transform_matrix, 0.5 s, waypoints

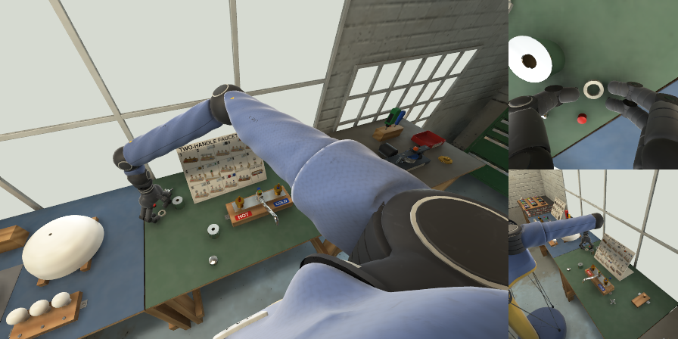R 816 31 15, 0 0 -100, -53 85 0, 42, tips 0 -33 158, 15 32 160, -15 31 160. Base. Camera 126 -50 847, 58 -40 -71, -57 -82 0
matrix: -0.845 -0.535 0.005 0.816 -0.535 0.845 0.002 0.031 -0.005 -0.001 -1.000 0.015; gripper: 0.042; thumb: 0.000 -0.033 0.158; index: 0.015 0.032 0.160; middle: -0.015 0.031 0.160
base: 0.000 0.000 0.000

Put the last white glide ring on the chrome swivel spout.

matrix: -0.845 -0.535 0.005 0.814 -0.535 0.845 0.002 0.031 -0.005 0.000 -1.000 0.007; thumb: 0.000 -0.034 0.158; index: 0.015 0.031 0.160; middle: -0.015 0.032 0.160
